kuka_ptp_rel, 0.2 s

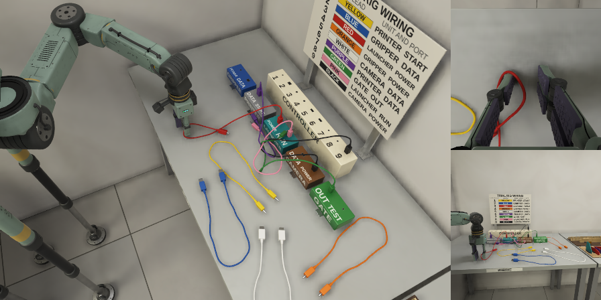R joints -70 96 90 123 -95 -87 -59, 627 58 22, 0 0 -100, -10 99 0, 34. Torso joints 592. Base. Camera 523 -655 896, 19 54 -82, 94 -33 0

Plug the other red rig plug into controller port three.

PTP_REL {A1 -0.02, A2 0.06, A3 -0.12, A4 0.00, A5 -0.11, A6 -0.07, A7 0.02}
